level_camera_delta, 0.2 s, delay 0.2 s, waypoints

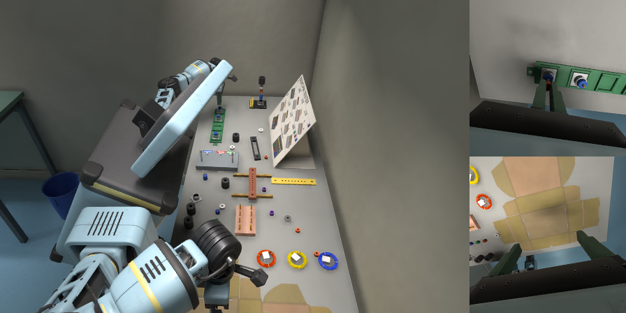R -34 706 333, 0 100 0, -4 0 -100, 110. L -86 910 1520, 0 100 0, -13 0 -99, 9. Base. Camera 983, 0 65 76, 100 0 0

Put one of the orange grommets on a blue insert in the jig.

R500500500 L501500500500500501491 B500500500
